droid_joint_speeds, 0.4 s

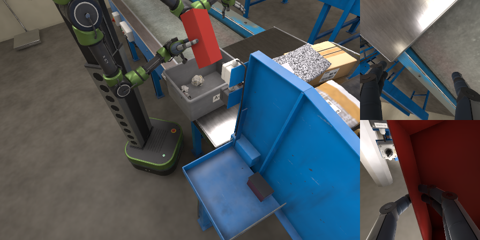R joints -55 -4 110 55 101 166, 456 -38 399, 85 -18 49, 30 93 -18, 0, tips 0 -8 146, 12 4 145, -12 8 146. L joints 41 36 75 -30 -112 -45, 532 686 178, 33 34 -88, -94 6 -33, 126, tips 0 75 145, 12 -74 147, -12 -74 147. Torso joints 769. Camera 677 -814 888, -26 55 -79, 95 30 -10

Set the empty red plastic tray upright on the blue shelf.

[0.00, 0.00, -0.01, 0.00, 0.01, 0.02, 1.00, 0.000, 0.002, -0.003, 0.000, 0.000, 0.000, 0.000, 0.000, 0.000, 0.00, 0.00, 0.00, 0.00, 0.00, 0.00, 0.00, 0.000, 0.000, 0.000, 0.000, 0.000, 0.000, 0.000, 0.000, 0.000, 0.000]
